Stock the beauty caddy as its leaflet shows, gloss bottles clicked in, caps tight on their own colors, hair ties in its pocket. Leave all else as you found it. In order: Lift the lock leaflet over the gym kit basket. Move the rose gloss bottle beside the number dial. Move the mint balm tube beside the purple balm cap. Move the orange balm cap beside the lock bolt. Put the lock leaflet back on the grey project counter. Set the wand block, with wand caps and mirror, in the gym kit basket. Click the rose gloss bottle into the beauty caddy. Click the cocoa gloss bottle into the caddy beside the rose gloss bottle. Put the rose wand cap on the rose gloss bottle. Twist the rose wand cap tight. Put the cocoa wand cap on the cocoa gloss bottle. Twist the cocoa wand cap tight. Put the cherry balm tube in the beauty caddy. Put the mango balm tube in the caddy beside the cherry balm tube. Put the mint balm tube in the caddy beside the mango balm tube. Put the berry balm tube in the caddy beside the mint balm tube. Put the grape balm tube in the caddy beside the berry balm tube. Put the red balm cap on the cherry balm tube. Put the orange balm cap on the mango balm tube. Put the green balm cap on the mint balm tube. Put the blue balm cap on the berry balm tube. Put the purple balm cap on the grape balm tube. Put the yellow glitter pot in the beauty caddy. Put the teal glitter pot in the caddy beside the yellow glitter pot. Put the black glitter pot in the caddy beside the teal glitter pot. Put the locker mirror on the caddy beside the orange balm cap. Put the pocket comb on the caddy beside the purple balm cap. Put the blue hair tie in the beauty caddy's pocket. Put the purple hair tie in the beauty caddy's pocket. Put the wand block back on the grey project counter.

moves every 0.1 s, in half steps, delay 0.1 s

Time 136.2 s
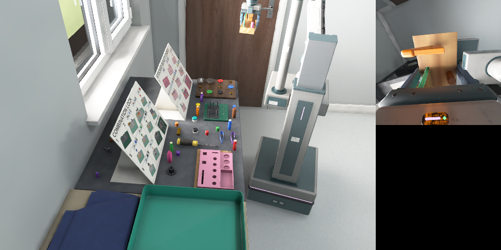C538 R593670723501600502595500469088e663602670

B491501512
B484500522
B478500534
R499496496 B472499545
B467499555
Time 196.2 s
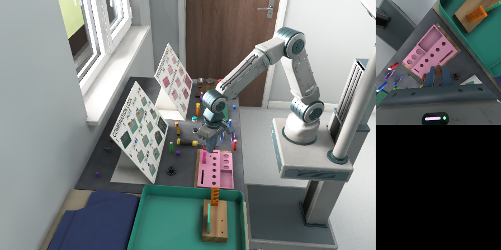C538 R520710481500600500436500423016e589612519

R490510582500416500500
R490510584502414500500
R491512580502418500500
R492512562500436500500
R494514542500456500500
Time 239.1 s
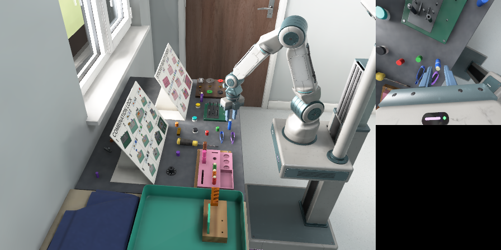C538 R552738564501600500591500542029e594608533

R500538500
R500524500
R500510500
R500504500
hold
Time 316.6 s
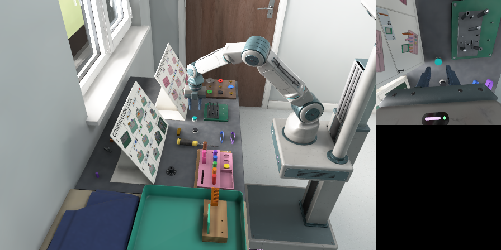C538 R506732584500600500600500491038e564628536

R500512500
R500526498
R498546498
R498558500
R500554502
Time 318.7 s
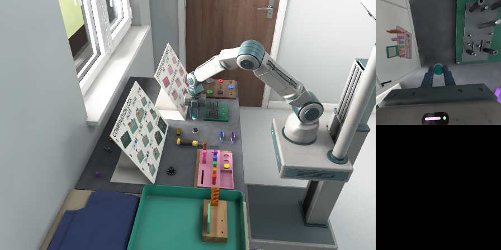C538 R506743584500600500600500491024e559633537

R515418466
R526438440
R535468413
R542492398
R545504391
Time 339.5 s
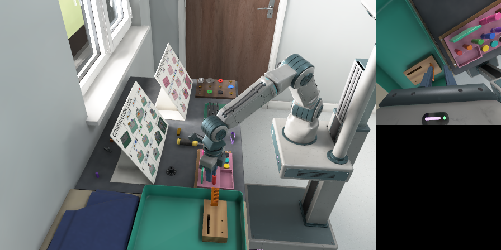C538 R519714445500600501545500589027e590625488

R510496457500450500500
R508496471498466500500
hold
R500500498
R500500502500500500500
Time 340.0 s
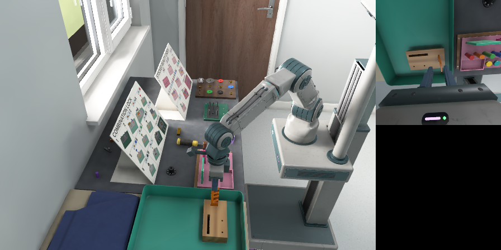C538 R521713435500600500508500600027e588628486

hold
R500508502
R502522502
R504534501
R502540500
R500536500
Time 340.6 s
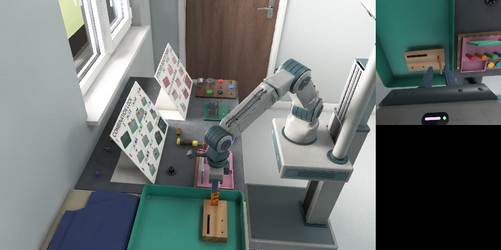C538 R521718436500600500508500600027e587628485

R500526502
R500514500
hold
hold
hold
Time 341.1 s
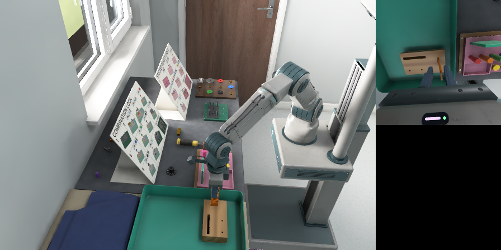C538 R521724435500600500508500600027e586630484

R500500502500500500473
hold
hold
hold
R500496500
R500484500
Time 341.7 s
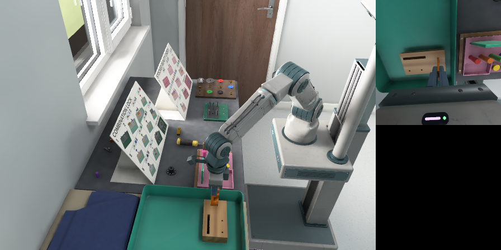C538 R521724436500600500508500600004e586630484

R500466500
R502446500
R501432504
R502430519
R502440541
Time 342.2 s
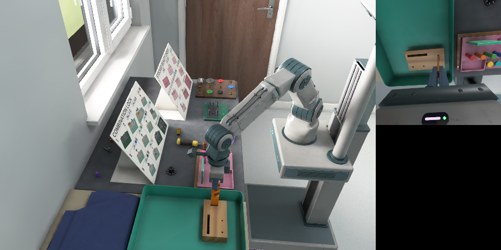C538 R521713436500600500508500600004e588627486

R504462572
R508482597e527456550
R509492610
R509494612
R509494614502502500500
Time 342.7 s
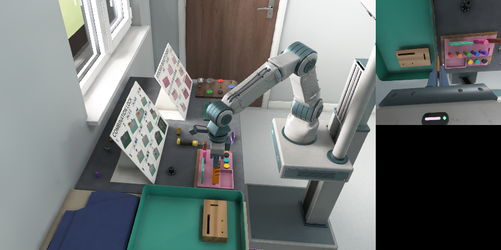C538 R523704455500600499508501600004e594616498

R509494612
R509492612
R509494614
R509494614
R509496612
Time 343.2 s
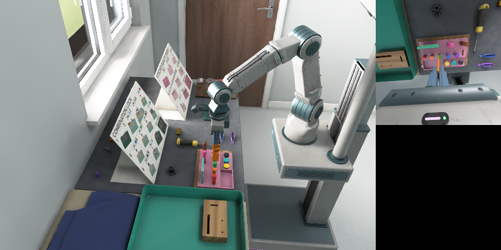C538 R525703485500600500509500600004e601608514

R508506605
R507520593
R504542566
R503560537
R501560515
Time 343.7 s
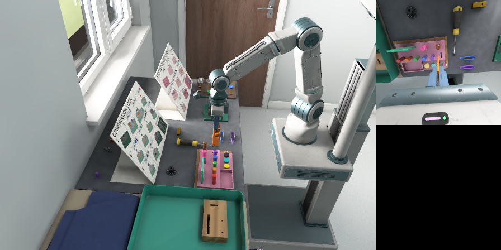C538 R527707511500600500509500600004e603605522

R499544504
R500522502
hold
R502500500
hold
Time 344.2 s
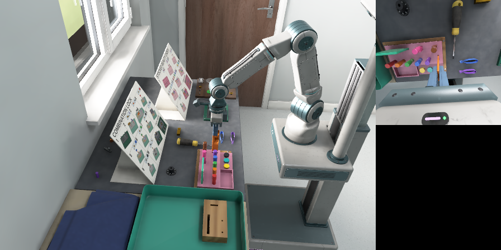C538 R527716512500600500509500600004e599607521

hold
R502506500
R504512501
R504516499
R500514498
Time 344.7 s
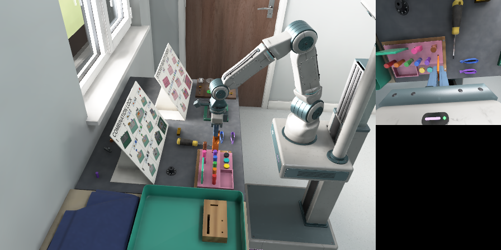C538 R528718513500600500509500600004e599607521

R500518500e490506486
R500524502
R502524500
R500518500
hold
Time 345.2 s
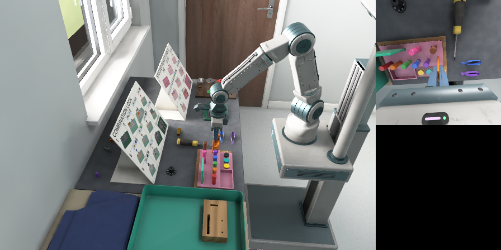C538 R528723512500600500509500600004e596609518

hold
R502500500
hold
R502500500500500500511
hold
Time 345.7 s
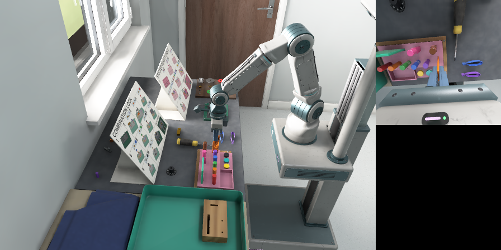C538 R528724512499600500509500600004e596609518

hold
hold
R498496500
R500484500
R500466502500502500500
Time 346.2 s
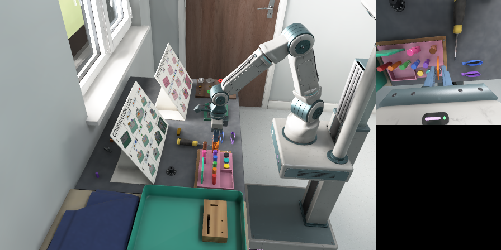C538 R528724512500600500509500600015e596609518

R503442505500508500500
R504428511500516500504
R511442527500536500500
R516470544500556498507
R518498552498568498500
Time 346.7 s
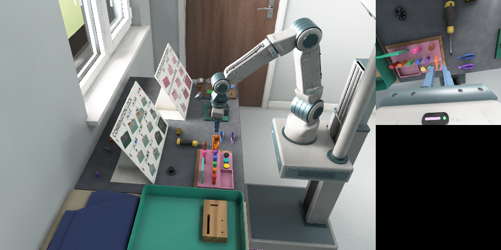C538 R529710515499600500523500597019e604605523

R518514554498572500503
R518522556500574500500
R518524554500574500504
R518524554500572500500
R520526555500572500503
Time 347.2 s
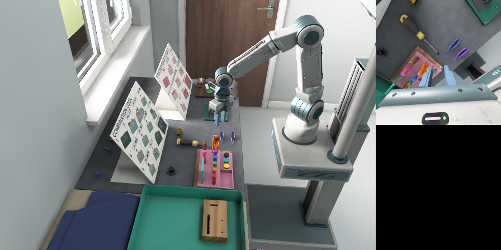C538 R534713529500600500578500563029e606604526

R520530555500574500500
R518538554500572500500
R516554546500560500500
R512566535500546500500
R506560520500526500500
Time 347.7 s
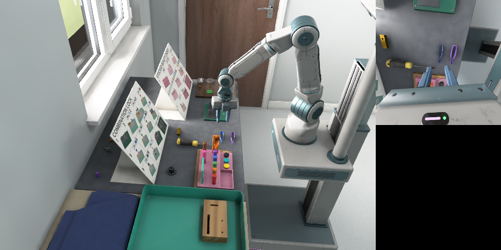C538 R539723543500600500600500504032e602605526

R502542509500510500500e465516483
R502520502
hold
R500500500
hold
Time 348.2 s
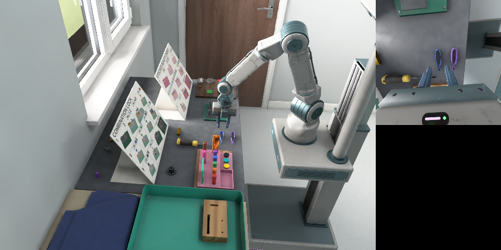C538 R540732546500600500600500492032e595609523

R500502500
R502514502
R502528502
R502550502
R500564500
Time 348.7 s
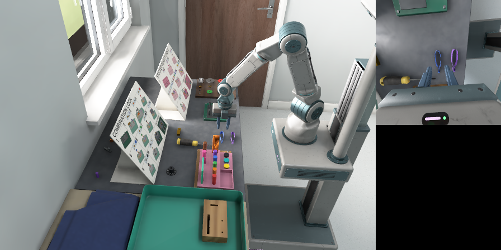C538 R540737546500600500600500492032e590611522

R500560500
R500546500
R502532500
R500520500
R500510500
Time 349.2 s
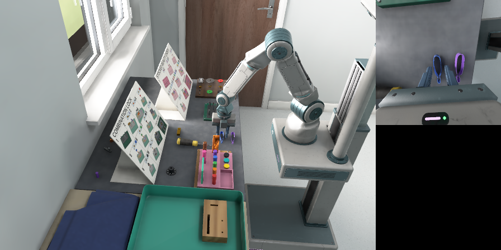C538 R540749546500600500600500492032e580616523

hold
hold
hold
R500500500500500500468
hold
hold
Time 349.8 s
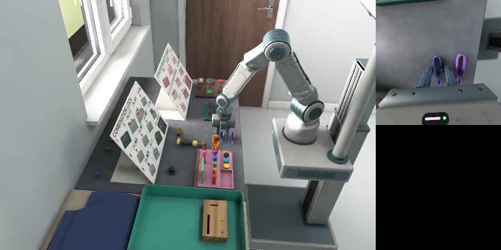C538 R540750546500600500600500492012e580616523

hold
R500490500
R500476500
R500450500
R500426500
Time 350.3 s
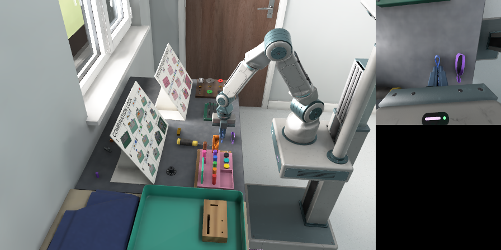C538 R540747546500600500600500492002e584614522

R500408500
R500402500
R499404494
R500410480
R498428455
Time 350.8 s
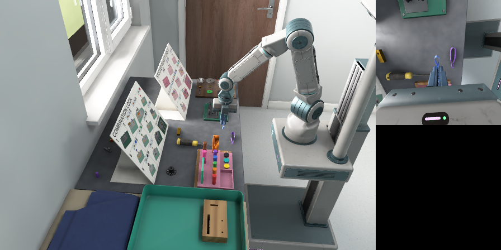C538 R540722545499600500600501492002e605605526

R496456424
R495482399
R495498389
R493504387
R493506387
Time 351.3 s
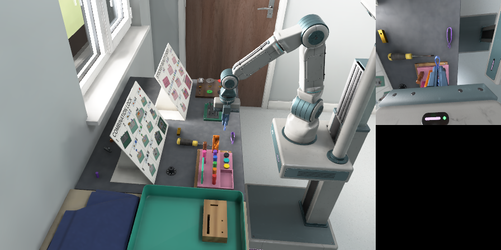C538 R539714525500600501600500492002e610603524

R493506387
R495504387
R495504387498502500500
R495504387e491518443
R494514393
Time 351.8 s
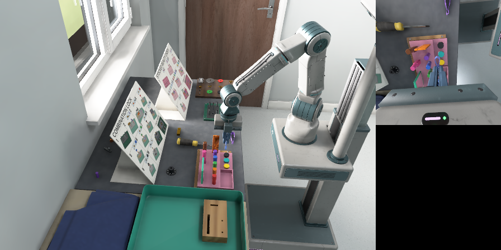C538 R537716495500600501600500491002e607606512

R495528401
R496544426
R498560457
R499572482
R499574496
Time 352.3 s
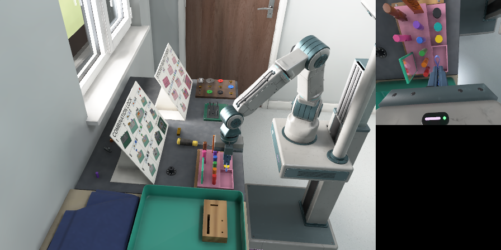C538 R536725473500600501600500491002e602613497

R500564500
R500550502
R500532500
R500514500
hold
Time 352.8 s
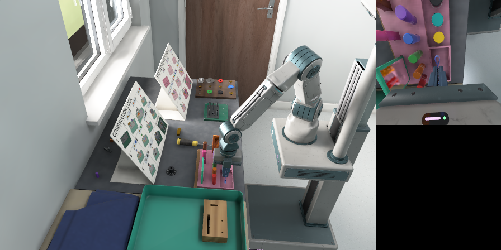C538 R536740472500600500600500491002e596619491

hold
hold
R500508502
R500516502
R500522502
R498524502
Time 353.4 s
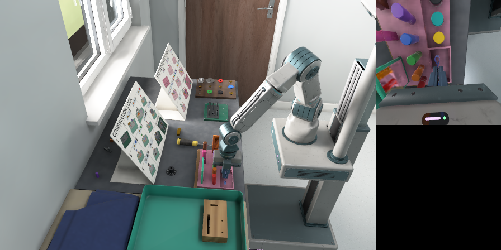C538 R536743473500600500600500491002e594621490

R498524502
R498520500
R496516499
R496512501
R496506501
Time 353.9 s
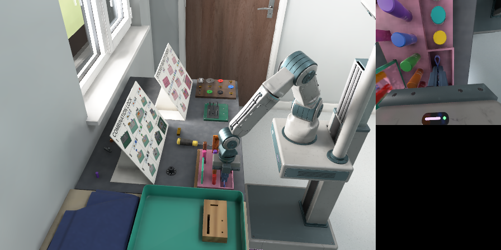C538 R536748473500600500600500491002e592623489

hold
hold
hold
R504500501500500500511
R508498500
R506484499
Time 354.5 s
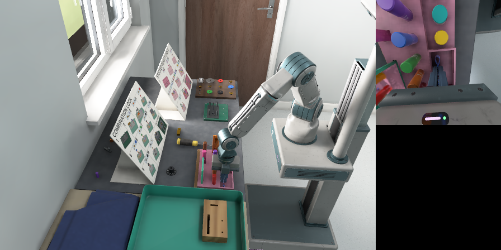C538 R535748473500600500600500491012e591623489

R502462500
R500434500
R502412502
R504408519
R510418545500500500505
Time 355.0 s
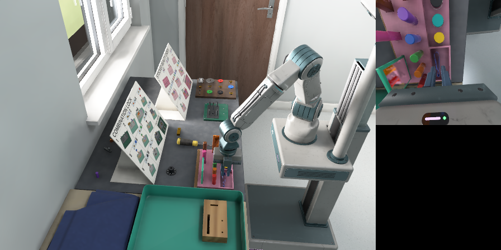C538 R536736473500600500600500491013e598617493

R516448574
R524476598500500498503
R526494611
R525498615502500500504
R527500615
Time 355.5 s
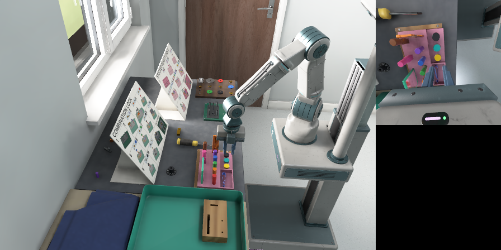C538 R541724493500600499600500491021e606608509

R527500613500500500503
R527500615
R527500615502500500503
R527500615
R526502611502500498503
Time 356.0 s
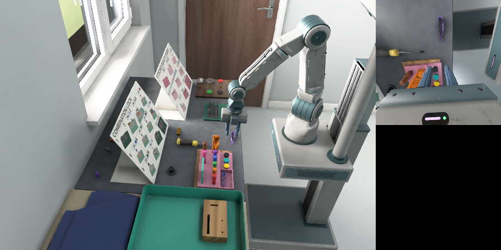C538 R548723523500600500600500491031e611603524

R522518596
R516534576
R510542545
R502540519e461514480
R501524504e475510483
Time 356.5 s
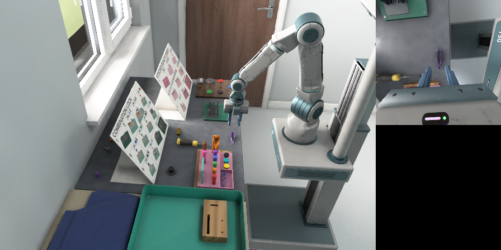C538 R553730546500600500600500491034e605604527

R500508500
hold
hold
R501514494500502500500
R503530493500504500500
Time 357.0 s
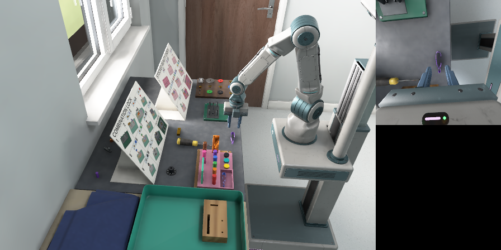C538 R553733546500600500600500491034e603605526

R501550494500504500500
R500562498
R500560500500502500500
R500548500
R500532500
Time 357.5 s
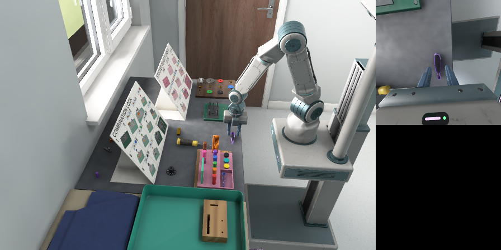C538 R554746545501600500599500488034e589611524

R502520500
R500510500
hold
hold
hold
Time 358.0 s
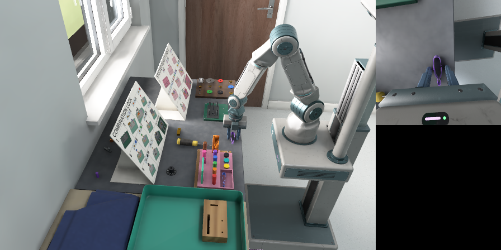C538 R554750545500600500599500488034e586612525

R500498500500500500466
hold
hold
hold
R500498500
R500484500
